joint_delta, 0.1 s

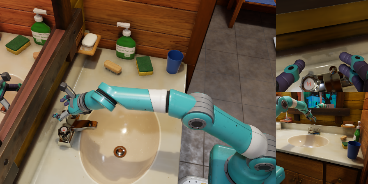R joints -4 51 47 -24 39 99, 745 19 982, 76 -8 -65, -11 -99 0, 47, tips 0 -31 122, 10 30 123, -10 30 123. Torso joints 460. Camera 418 506 1749, 9 -63 -77, -97 -22 7

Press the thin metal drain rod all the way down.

R493518483491502511501t500500500i500500500m500501500
